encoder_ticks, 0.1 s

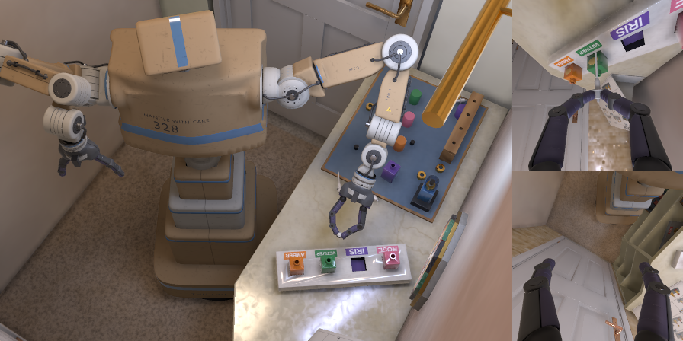R joints 158 28 -112 111 -84 59 75, 281 -225 1210, 0 0 -100, 0 100 0, 126, tips 0 -74 146, 0 74 147. L joints 30 115 -62 131 -5 4 -4, 347 420 994, 66 -34 -67, 45 89 -1, 6, tips 0 12 146, 0 -11 146. Torso joints 507. Base. Camera 1003 234 2571, -47 -3 -88, -2 100 -2
3850,2363,778,3312,1094,2716,2898,126,0,-74,146,0,74,147,2385,3362,1347,3538,1990,2089,2000,6,0,12,146,0,-11,146,507,0,0,2048

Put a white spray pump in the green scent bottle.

3849,2362,777,3311,1094,2715,2898,126,0,-74,146,0,74,147,2425,3275,1248,3473,2162,2139,1910,0,0,4,142,0,1,141,507,0,0,2048
